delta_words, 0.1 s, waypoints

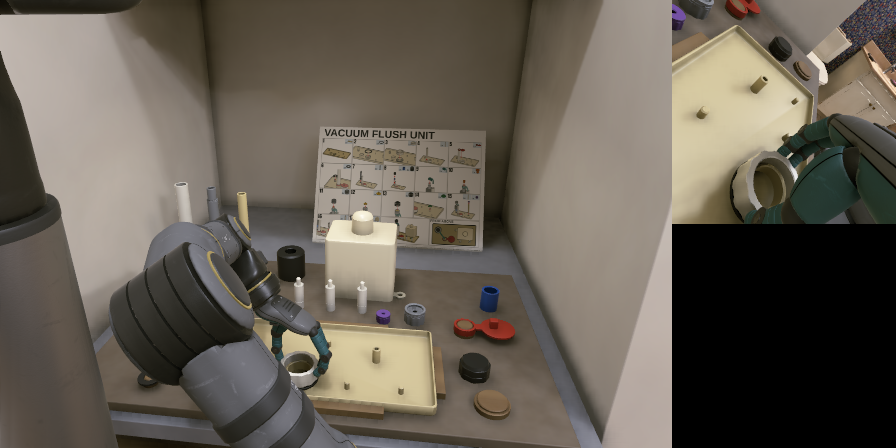R -56 486 597, 0 100 0, 94 0 -35, 53, tips 13 6 105, 18 72 106, 3 72 106. Base. Camera 541, 0 40 92, 100 0 0

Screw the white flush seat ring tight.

R up 2 ccw 26 open 4t500498500i500503500m500503500 B500500500
